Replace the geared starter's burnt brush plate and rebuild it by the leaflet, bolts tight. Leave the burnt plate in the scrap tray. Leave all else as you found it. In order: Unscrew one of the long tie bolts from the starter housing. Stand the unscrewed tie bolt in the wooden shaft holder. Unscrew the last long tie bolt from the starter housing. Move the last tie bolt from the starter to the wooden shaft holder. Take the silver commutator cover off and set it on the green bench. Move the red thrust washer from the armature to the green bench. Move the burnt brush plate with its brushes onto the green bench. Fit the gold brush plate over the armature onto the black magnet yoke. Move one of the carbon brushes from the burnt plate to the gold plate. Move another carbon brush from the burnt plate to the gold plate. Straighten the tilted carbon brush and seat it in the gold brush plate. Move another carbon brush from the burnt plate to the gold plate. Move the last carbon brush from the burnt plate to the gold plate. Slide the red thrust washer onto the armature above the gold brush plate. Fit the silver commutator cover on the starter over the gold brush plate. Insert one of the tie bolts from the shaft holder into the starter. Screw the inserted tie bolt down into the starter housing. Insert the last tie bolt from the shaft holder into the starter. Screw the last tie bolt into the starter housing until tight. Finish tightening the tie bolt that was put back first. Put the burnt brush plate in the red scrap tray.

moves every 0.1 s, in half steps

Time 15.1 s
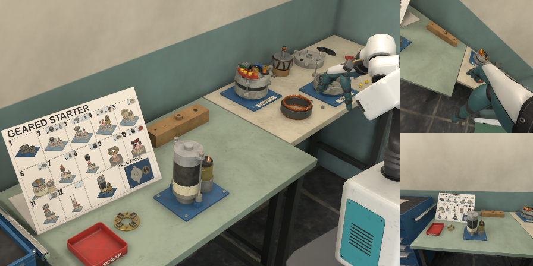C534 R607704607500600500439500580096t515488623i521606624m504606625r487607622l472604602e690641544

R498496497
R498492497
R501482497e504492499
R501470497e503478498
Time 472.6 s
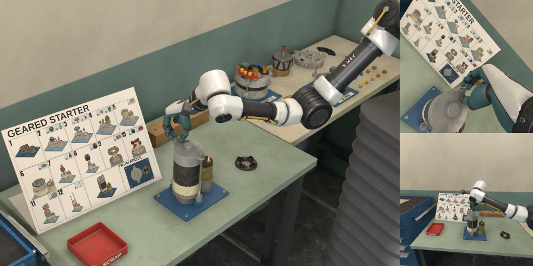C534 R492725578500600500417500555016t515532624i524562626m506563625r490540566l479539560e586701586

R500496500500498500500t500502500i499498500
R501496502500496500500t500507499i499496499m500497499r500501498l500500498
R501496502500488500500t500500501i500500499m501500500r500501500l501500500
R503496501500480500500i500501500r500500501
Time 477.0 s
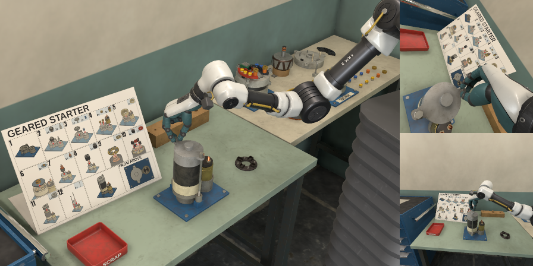C534 R492725579500600500401500513002t514539624i524557626m506555626r490543556l478542551e589704599

R503494498501522502500
Rt502514495i498491497m499492496
Rt502511496i498493497m499492496
hold
hold
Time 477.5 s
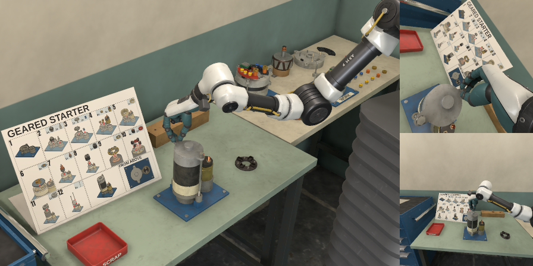C534 R492725578500600500402500519002t514539624i525556625m506555626r490543556l478542551e589704596

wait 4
Rt502506498i499497499m500496498
Rt500501500i500500501m500500501
Rt500498500i500502500m500502500
Rt500496500i500504500m500505500
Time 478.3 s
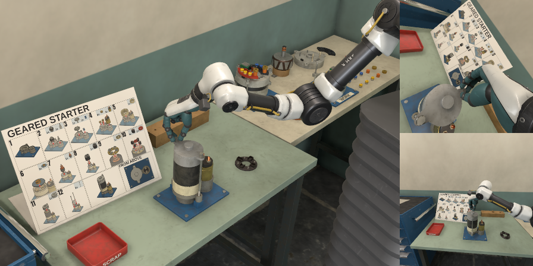C534 R492725578500600500402500519005t514537624i525558626m506556626r490543556l478542551e589704596

Rt500493500i500506499m500508499r500499502l500499501
R503496501t501494500i500507499r500497503l501497503
Ri499502500m500503500r500499505l501498505
Rt501499500r500499503
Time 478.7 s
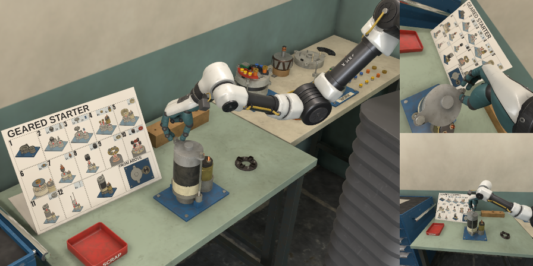C534 R492724578500600500402500519017t515531624i524564625m506563626r490541560l479539554e588703596

Rm501499500r500500502l500500502
Rr500500504l500500503
hold
Rl500500503
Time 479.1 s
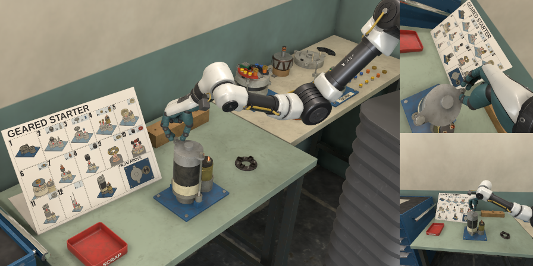C534 R492724578500600500402500519016t515531624i524562625m507562626r490541564l478539558e588703596

Rr500500502
Rl500500502
Rr500499501
Rr500499501
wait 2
R503498498
hold
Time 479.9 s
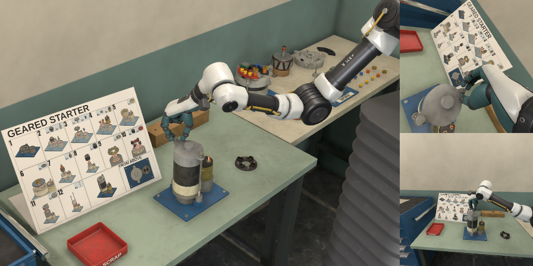C534 R492725578500600500402500519016t515531624i524562625m507562626r490540566l478539560e589704596

hold
hold
R502496499499498498500t500501500
R500496500499494498500
R501494502500488500500
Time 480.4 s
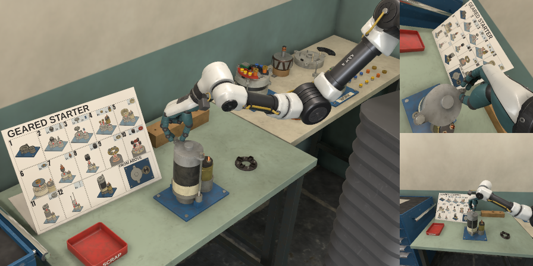C534 R492725578501600500401501517016t515532624i524562625m507562626r490540566l478539560e588703596

R503496501498480501500
R503496501498470501500
R500496500500458500500
R500496500500438500500
